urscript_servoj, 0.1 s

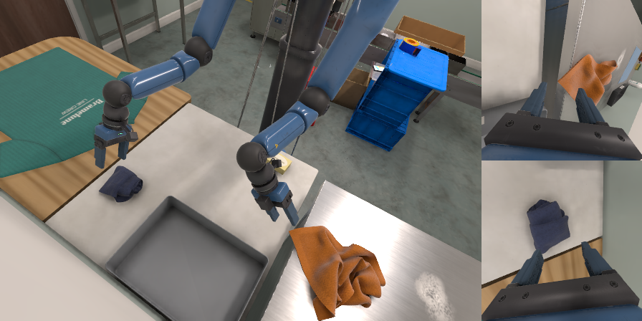R joints 9 28 68 4 -69 81, 692 -297 115, 44 0 -90, 90 0 44, 74. L joints -10 24 74 -40 -101 0, 581 270 150, 4 64 -77, 4 77 64, 57. Torso joints 762. Base. Camera 932 242 800, -56 -22 -80, -50 86 11
servoj([0.1561, 0.4821, 1.1835, 0.0732, -1.2128, 1.4070]) # right
rq_move(53) # right
servoj([-0.1768, 0.4205, 1.2998, -0.7055, -1.7601, -0.0046]) # left
rq_move(100) # left
set_torso([0.762])
set_base([0.000, 0.000, 0.0000])

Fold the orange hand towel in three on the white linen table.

servoj([0.1639, 0.4558, 1.2954, 0.0740, -1.3023, 1.4063]) # right
servoj([-0.1778, 0.4214, 1.2972, -0.7052, -1.7571, -0.0045]) # left
set_base([0.000, 0.000, 0.0001])
